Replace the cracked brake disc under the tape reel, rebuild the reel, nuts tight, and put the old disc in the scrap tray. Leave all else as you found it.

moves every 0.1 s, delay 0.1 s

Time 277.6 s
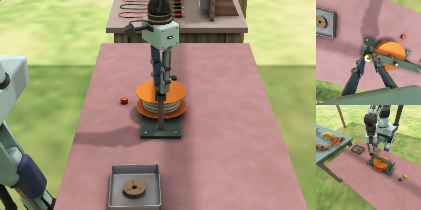C530 R498666558501600500453500588027e429540559

R499501500500522500500
R500501500500514500500
hold
hold
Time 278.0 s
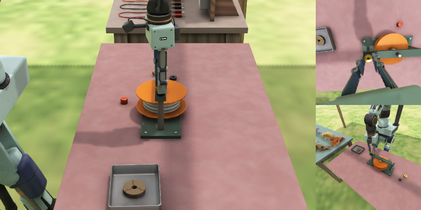C530 R497666557501600500481500598026e428540562

R500500500500502501518
R500499500500502501523
hold
hold
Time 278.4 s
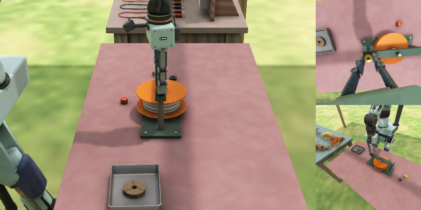C530 R497666557500600500483500598034e428541562

hold
R500499500500499500500
R500493500500495500500
R500486501500491500500
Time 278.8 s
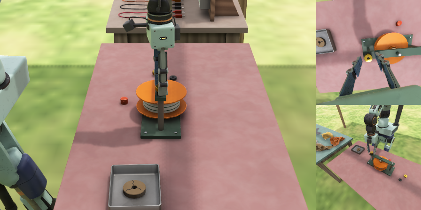C530 R497665557500600500483500599049e428541562

R500482503500487500500
R501481508500483500497
R503488520500481500500
R505496532500481500500
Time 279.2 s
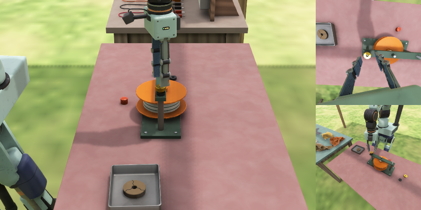C530 R498658559500600500465500594047e425538559

R506500541500482500500
R506500546500482500500
R506500547500481500500
R507501546500482500500
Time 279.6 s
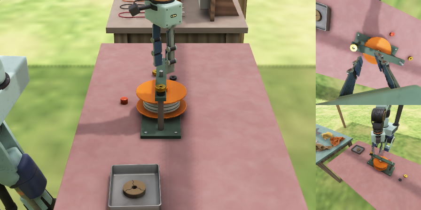C530 R500657576500600500440500580046e426540564

R507500547501482500500
R506500548501482499500
R506500546501482499500
R507500546501482500500
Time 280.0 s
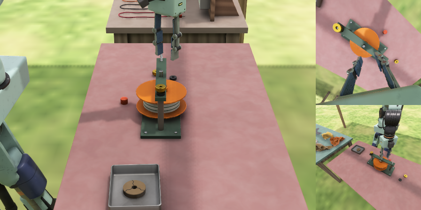C530 R502657596500600500420500560046e429546571

R507500547500481500500
R507501546500481500500
R506503545501482499500
R507507545501482499500
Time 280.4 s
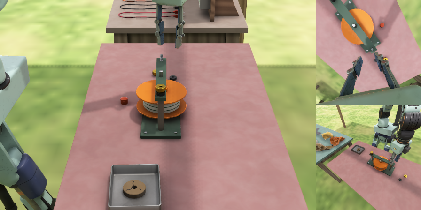C530 R505657617500600500406500535046e433554579

R506517542501482500500
R505528535501482500500
R505536526501482499500
R504541520501482499500
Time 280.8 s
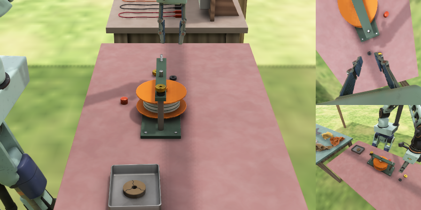C530 R507664635499600500400499508046e439567586

R502545514501482500500
R502546508500482500500
R502542504500485499500
R501538503501489499500
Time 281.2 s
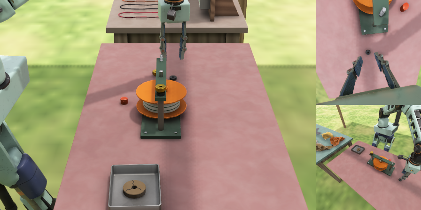C530 R508683641499600500402499481046e444582591

R500526502
R500517500
R500507500
R500502500500500500500
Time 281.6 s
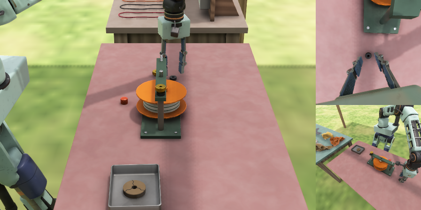C530 R508696642500600501404500471046e446589592

hold
hold
R500504501
R499509501
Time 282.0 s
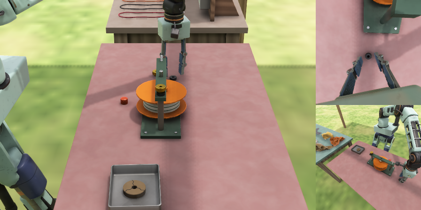C530 R508696642499600501404500471046e446589592

R499511501
R500509500
hold
hold
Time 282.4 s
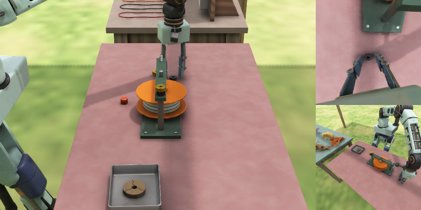C530 R508700642499600501404500471046e447592592

R500500500500500500460
R500500500500500500460
R500500500500500500460
R500500500500500500464
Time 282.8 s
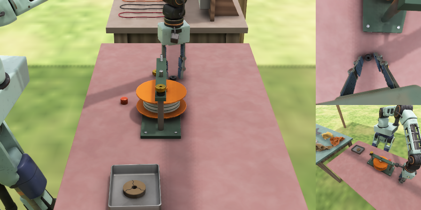C530 R508701642499600501404500471036e447592592

hold
hold
hold
hold
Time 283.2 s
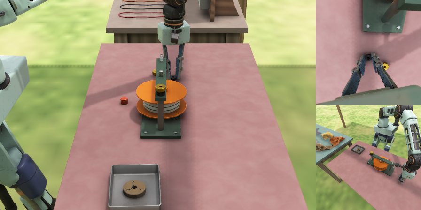C530 R508701642499600501404500471023e447592592

hold
hold
R500494500500495500500
R500486500500490500500
R499480500500486500500
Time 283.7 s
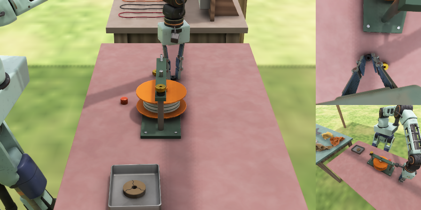C530 R508700642499600501405500468023e447591592

R499478499500484500500
R500477499500482500500
R500476498500481500500
R499477498500481500500
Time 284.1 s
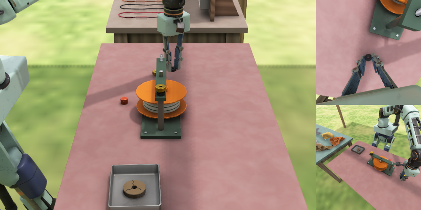C530 R508691642500600501415500447023e446585590

R499477498500482500500
R499477497500482500500
R499477496499482500500
R499477495499482500500
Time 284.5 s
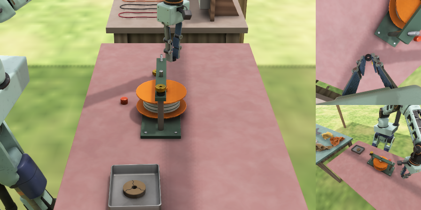C530 R507681641499600501433500425023e445578587

R498478495500481500500
R497478493500481500500
R497478492500482500500
R496479490500482500500
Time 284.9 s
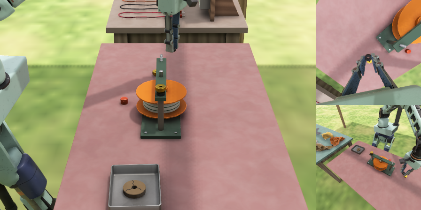C530 R507671639499600500457500410023e444572584

R496481488500482500500
R495482487500482500500
R495483485499481500500
R494486483499482500500
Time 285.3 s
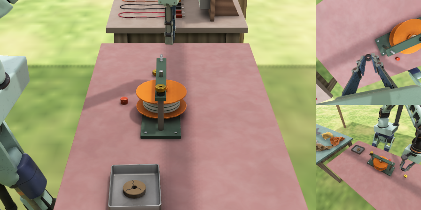C530 R505662634500600501483501401023e443563578

R493489481499482500500
R493493479500482501500
R492496479500482501500
R492499478500481500500
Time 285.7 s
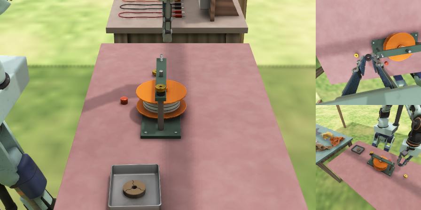C530 R502657626500600500511500401023e441556572

R492501479499482500500
R493504480499486500500
R494508481500489500500
R496511488500494500500e503497490
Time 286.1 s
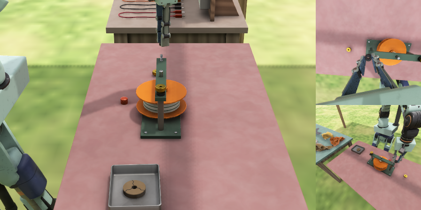C530 R499658616500600499536500407023e439550565

R498511495e505502496
R500507499e503503500
R500502500e500501501
hold
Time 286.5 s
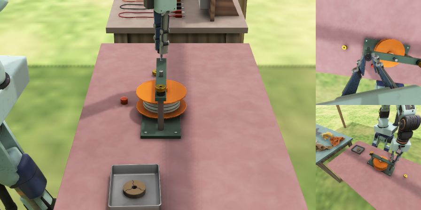C530 R498662613499600499541500409023e440549562

hold
R500502499
R499504499
R499506499
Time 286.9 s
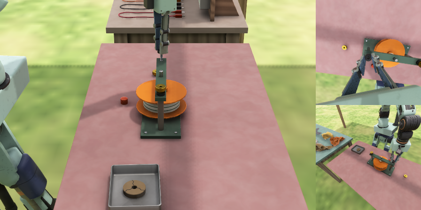C530 R498662613500600499541500409023e440549563

R500507499
R500511500
R500514500
R500512500
